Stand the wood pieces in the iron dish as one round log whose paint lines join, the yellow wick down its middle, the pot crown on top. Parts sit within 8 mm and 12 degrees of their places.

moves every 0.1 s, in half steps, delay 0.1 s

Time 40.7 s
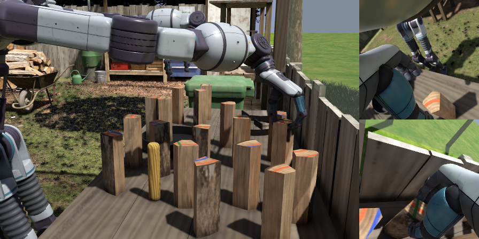C515 R583579537500600500573500431049t522522653i530591655m506591654e470512486 L496558696501600501576499565091t522498653i530387654m506386654e411505722

Rt500506499i500497499m500499499
Rt501519496i500488497m500495498
Rt502531492i500479495m500491497
Rt503533491i500477495m501488497
Rt503533491i500476494m501487496
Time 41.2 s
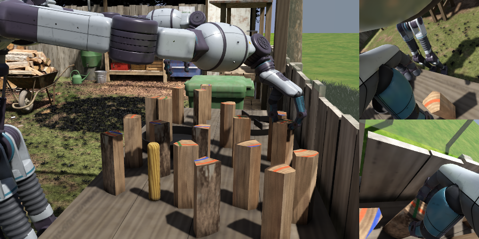C515 R583579536500600500573500431044t521526653i530589654m506590654e470512486 L496558696501600501576499565091t522498653i530387654m506386654e411505722

hold
Rt503534491
R500498500
R500488500
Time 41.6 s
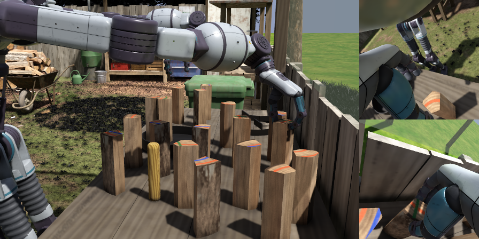C515 R583579536500600500573500431043t521525653i530588654m506589654e470512486 L496558696501600501576499565091t522498653i530387654m506386654e411505722

R500474500
R500444500
R500418500500498500500e502458489
R498394501500492500500e501444485
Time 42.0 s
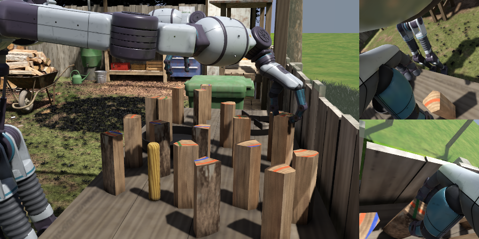C515 R583571536500600500573500431043t521525653i530588654m506589654e470510485 L496558696501600501576499565091t522498653i530387654m506386654e411505722

R497380503500488500500t504535490e499440481
R491370505500484500500e495438476
R480378510501478502500e493444469
R464388518501472502500e488450457
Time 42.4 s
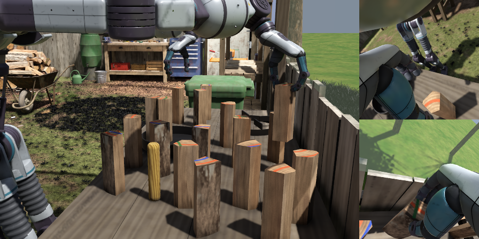C515 R582546537501600500579499439043t521525653i530588654m506589654e470498480 L496558696501600501576499565091t522498653i530387654m506386654e411505722

R444404527500470500500e484458452
R423430539500470500500e481472449
R407446547501468502500e479480450
R394472554501466502500e479494450
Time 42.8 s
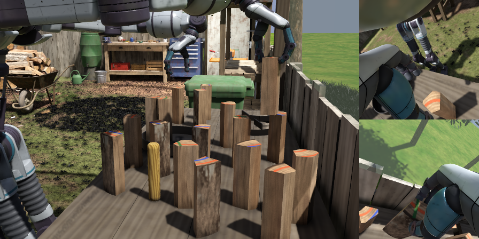C515 R568527544502600500591498458043t521525653i530588654m506589654e467489470 L496558696501600500576499565091t522498653i530387654m506386654e411505722

R387492559501466502500e481502454
R386502560501466504500t505534490e483506461
R386502560501466504500e486506469
R384502560501466504500e488506474
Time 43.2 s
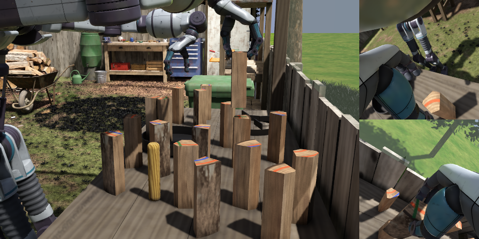C515 R544525556501600500599498483043t522525653i530588654m506589654e463488460 L496558696501600500576499565091t522498653i530387654m506386654e411505722

R383506563501466502500e491506482
R384508562501466502500e493508488
R386512561501466504500e495508493
R386520560501466504500e499512498
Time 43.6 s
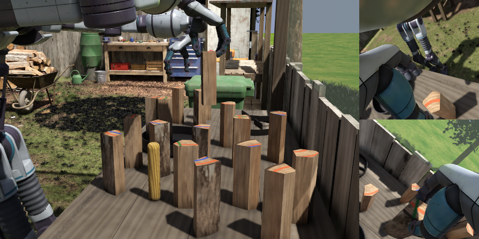C515 R519526569502600500600498508043t522525653i530588654m506589654e460489456 L496558696501600500576499565091t522498653i530387654m506386654e411505722

R387524559501464504500e503516503
R390534560501464504500e505520509
R392542559501466502500e507524514
R397558555501470502500e509534518
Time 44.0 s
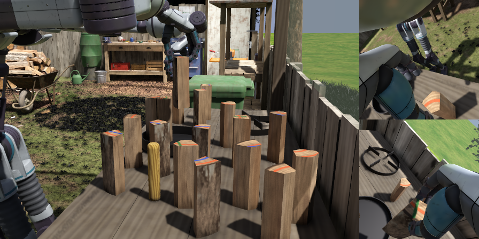C515 R495533581501600500594499534043t522525653i530588654m506589654e461492456 L496558696501600501576499565091t522498653i530387654m506386654e411505722

R407576547501474502500e510544520
R423590539501480502500e508554521
R442598532501484502500e505560519
R463596520501490502500e500560511
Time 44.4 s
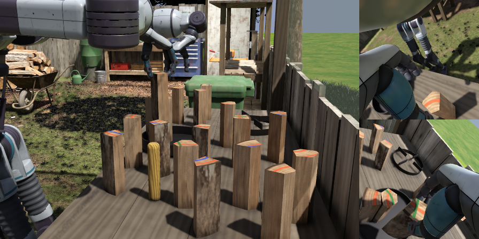C515 R477550591501600500587499550043t522525653i530588654m506589654e463501460 L496558696501600501576499565091t522498653i530387654m506386654e411505722

R478584510501494502500e496552506
R489556504e494536502
R496532501e496520500
R498514501e497508499
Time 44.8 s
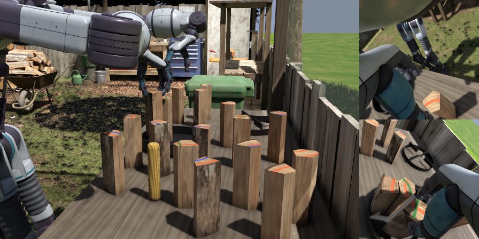C515 R472565593500600500585500553043t522525653i530588654m506589654e462512462 L496558696501600501576499565091t522498653i530387654m506386654e411505722

hold
hold
hold
R499502498500498500500
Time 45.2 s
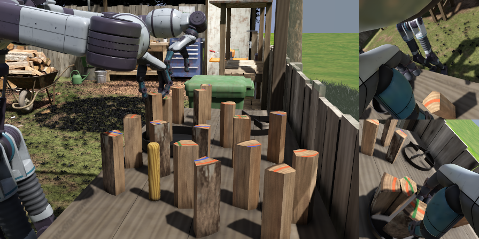C515 R472567593500600501585499553043t522525653i530588654m506589654e462513462 L496558696501600501576499565091t522498653i530387654m506386654e411505722

R497504499498494501500
R492506496
R489506493
R489508493
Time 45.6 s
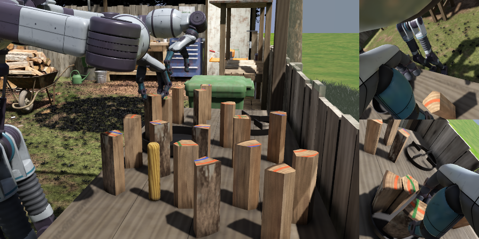C515 R471568592500600500583500556043t522525653i530588654m506589654e462514462 L496558696501600501576499565091t522498653i530387654m506386654e411505722

R492508496
R497512499
R500518500
R500520500
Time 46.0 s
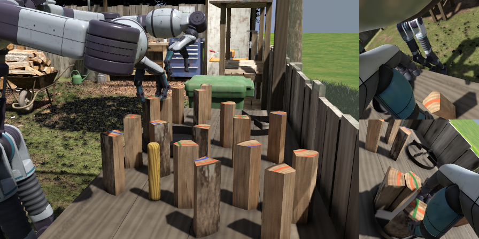C515 R470571592500600500583500555043t522525653i530588654m506589654e461515461 L496558696501600501576499565091t522498653i530387654m506386654e411505722

R500518500
R499514498
R499510498
hold
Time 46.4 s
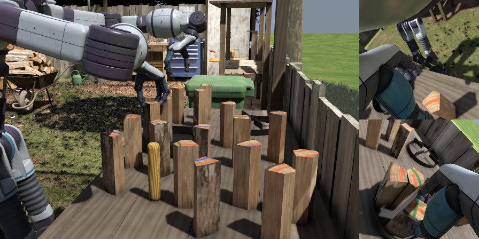C515 R470575592500600500583500555043t522525653i530588654m506589654e460518461 L496558696501600501576499565091t522498653i530387654m506386654e411505722

hold
hold
hold
Rt499505499i500502500m500507500
Rt497488500i500512500m500512500
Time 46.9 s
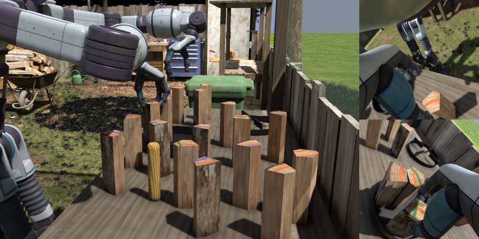C515 R470575592500600500583500555043t522525653i530588654m506589654e460519461 L496558696501600501576499565091t522498653i530387654m506386654e411505722

Rt496484499i500512499m500512499
Rt498484499i500512499m500506500
R501502502t499497500i500501500m500498500
Rt500506501i500496501m500495501
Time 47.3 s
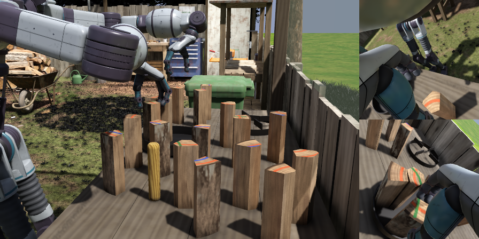C515 R470575592500600500583500555069t519512652i531601654m506601654e460519461 L496558696501600501576499565091t522498653i530387654m506386654e411505722

Rt501509501i499494501
hold
hold
Rt500502500i500499500
hold
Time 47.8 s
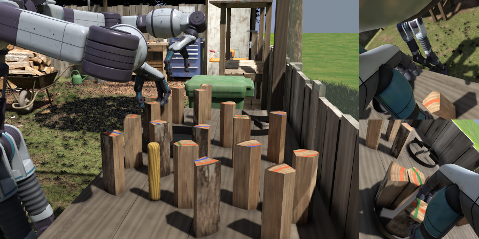C515 R470576592500600500583500555056t520520653i530596655m506596655e460519461 L496558696501600501576499565091t522498653i530387654m506386654e411505722

hold
R500486500t502498500i500502500m500502500e504484499
R501470497t502494500i500506500m500506500
R507452489500498500500t501491500i500509500m500509500
R514446475500496500500t500489500i500510500m500510500
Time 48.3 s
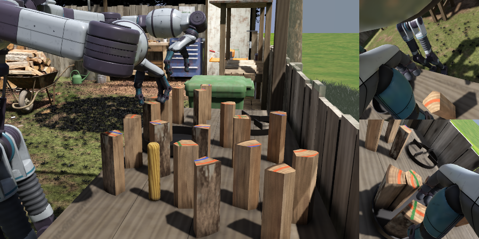C515 R470571591500600500583500556063t521516653i530600655m506600655e461516461 L496558696501600501576499565091t522498653i530387654m506386654e411505722

R534448449500490500500t500491500i500508500m500508500
R550460422501484502500e454456410
R563470404501478502500e438458395
R566478396500474500500e430468398
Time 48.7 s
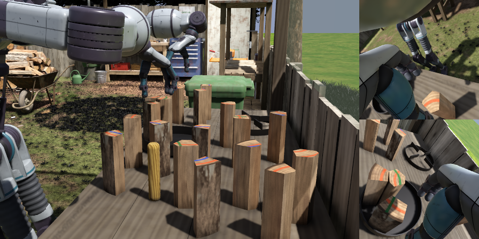C515 R478561579500600499578500563083t521506653i530610655m506609655e455508449 L496558697501600500576499565091t522498653i530387654m506386654e411505722

R569484393502472499500e429476407
R570490395503472501500e432480421
R571494397501472502500
R571492397500472500500
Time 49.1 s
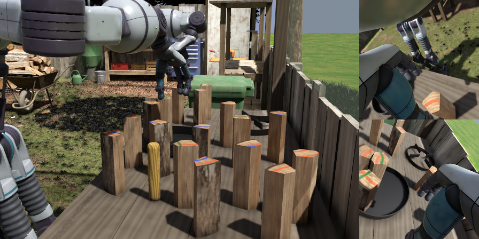C515 R493558556500600500563500578083t521506653i530610655m506610655e440502429 L496558696501600501576499565091t522498653i530387654m506386654e411505722

R568500396500474500500
R566500396500476500500
R563498404499482498500e475498477
R553502418499490498500e482496485
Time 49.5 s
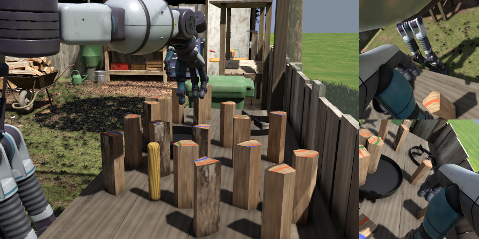C515 R508558534500600500547500588083t521506653i530610655m506610655e430502420 L496558696501600501576499565091t522498653i530387654m506386654e411505722

R539502443
R524498466498498501500
R509502484
R503500497
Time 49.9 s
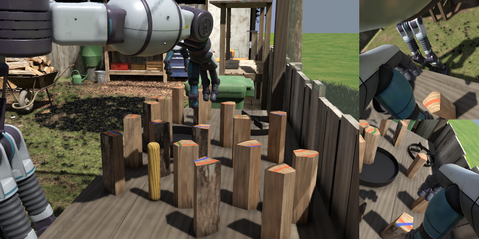C515 R515558523500600500544500590083t521506653i530610655m506610655e427501417 L496558696501600501576499565091t522498653i530387654m506386654e411505722

hold
hold
R500514500t500502500m500498500
R500530500500502500500t500505500i500496500m500495500
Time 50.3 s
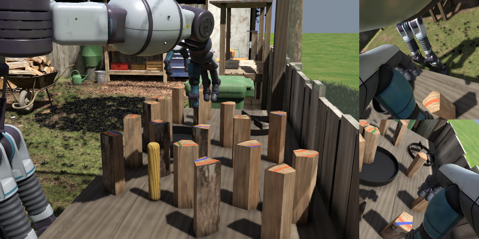C515 R515558523500600500544500590083t521506653i530610655m506610655e428501418 L496558696501600501576499565091t522498653i530387654m506386654e411505722

R499550498t500505500
R499562498t500505500i500496500m500495500
R500568500t500504500i500496500m500495500e498520501
R500564500t500504500i500496500m500495500e501516502
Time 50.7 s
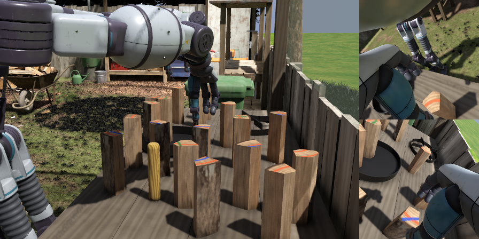C515 R515569523500600500545500590073t521512653i530605655m506604655e427505418 L496558696501600501576499565091t522498653i530387654m506386654e411505722

R500550500t500504500i500496500m500495500
R498534501t500504500i500495500m499495500
R500514500t500504500i500495500m499495500
Rt500504500i500495500m500495500
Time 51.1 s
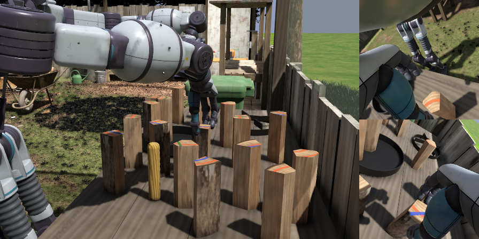C515 R515579523500600500545500590062t522516653i530600655m506597655e428509418 L496558696501600501576499565091t522498653i530387654m506386654e411505722

R500502500t500504500i500495500m500495500
Rt500504500i500495500m500495500
Rt500504500i500494500m500495500
Rt500504500i500494500m500495500
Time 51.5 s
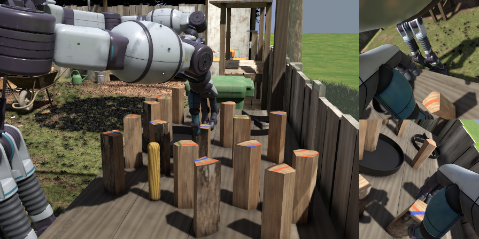C515 R515579523500600500545500590052t522520653i530594655m506592655e428509418 L496558696501600501576499565091t522498653i530387654m506386654e411505722

Rt500504500i500494500m500495500
Rt500499500i500494500m500500499
Rt500507499i500495499m500498499
Rt501521496i500488497m500494498
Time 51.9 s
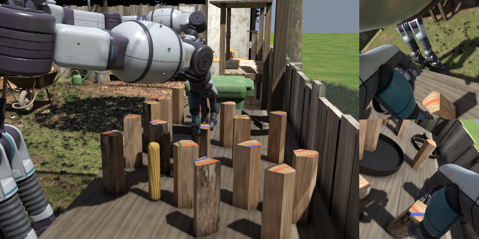C515 R515579523500600500545500590046t522522654i530588655m506588655e428509418 L496558696501600501576499565091t522498653i530387654m506386654e411505722

Rt503534491i500481494m501489497
Rt503536490i500479493m501488496
Rt504536490i500477493m500487496
hold
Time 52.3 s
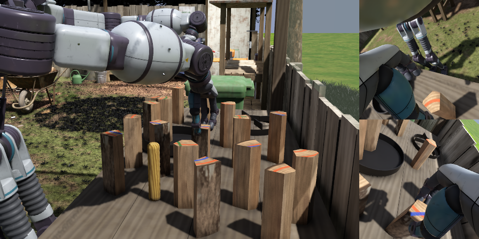C515 R515579523500600500545500590042t521525653i530587654m506588654e428509418 L496558696501600501576499565091t522498653i530387654m506386654e411505722

hold
hold
R499488503
R496474508
R491454522500498500500
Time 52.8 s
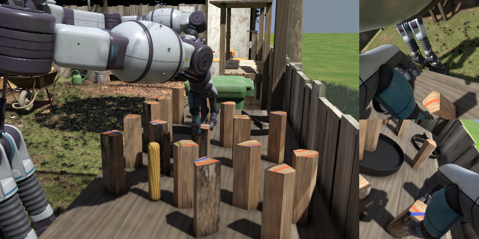C515 R515579523500600500544500590042t521525653i530587654m505587654e428509418 L496558696501600501576499565091t522498653i530387654m506386654e411505722

R484440542500494500500
R474436574499482498500e532480524
R463444597500468500500e549482539
R460454611498462501500e561488554
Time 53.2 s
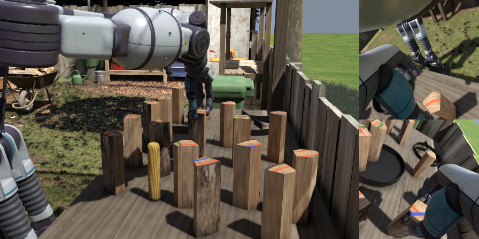C515 R512567532501600500539500592042t521525653i530587654m505587654e431506421 L496558696501600501576499565091t522498653i530387654m506386654e411505722

R460464617498460501500e566494563
R459470620500458500500e568498573
R456480617500458500500e566502580
R456490612498462501500e562504581
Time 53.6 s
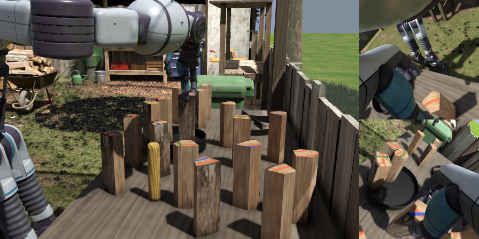C515 R504560553501600499514501599042t521525653i530587654m505587654e445504434 L496558696501600501576499565091t522498653i530387654m506386654e411505722

R460504605498468501500e555510580
R470524579501478502500e540518562
R482534554503490501500
R491538527500496500500
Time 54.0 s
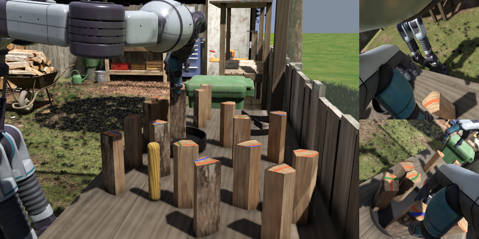C515 R495559577501600498487502599042t522525653i530587654m505587654e457506450 L496558696501600501576499565091t522498653i530387654m506386654e411505722

R495528508
R498512501
hold
hold
